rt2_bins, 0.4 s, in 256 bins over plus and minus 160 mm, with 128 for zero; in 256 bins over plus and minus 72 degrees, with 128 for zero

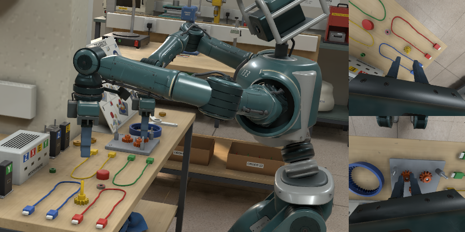R 416 33 37, 0 1 -100, -27 96 1, 17. L 443 522 133, 0 1 -100, -36 93 1, 34. Base. Camera 38 1747 574, 16 -95 -26, -98 -19 9

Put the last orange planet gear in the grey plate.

0 128 128 129 128 128 128 181 128 128 128 128 128 128 177 128 128 128
